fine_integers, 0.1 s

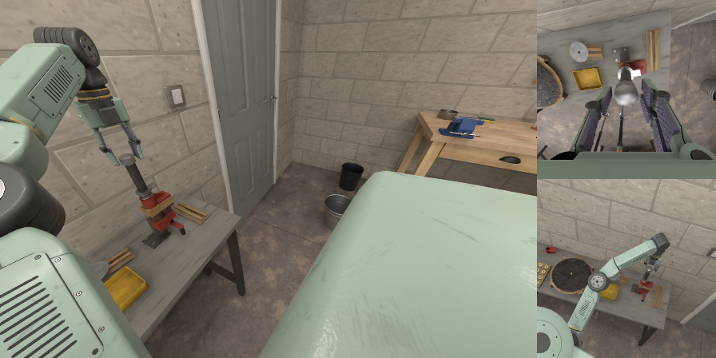R 806 -185 374, 0 0 -100, 1 -100 0, 46. Base. Camera 209 -70 614, 49 -65 -58, -80 -61 0
80601,-18514,37435,31373,194,7,4640,0,0,0

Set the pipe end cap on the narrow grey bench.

80577,-18467,37419,30854,-5857,51,643,3,1,0
